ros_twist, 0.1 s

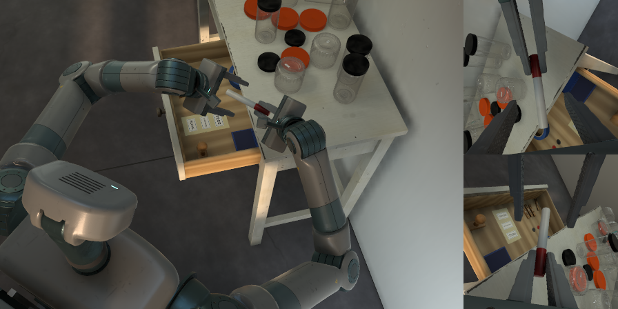R 646 -24 946, 47 65 -61, 80 -1 61, 17. L 630 47 963, 59 -31 -75, -79 0 -62, 78. Camera -58 -324 2012, 44 24 -87, 52 -85 3

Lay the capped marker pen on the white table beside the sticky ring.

right_twist: {linear: {x: 0.097, y: -0.134, z: -0.045}, angular: {x: 0.10, y: 0.56, z: -0.30}}
right_gripper: {position: 0.000}
left_twist: {linear: {x: -0.024, y: 0.206, z: 0.027}, angular: {x: 0.00, y: 0.00, z: 0.00}}
left_gripper: {position: 0.100}
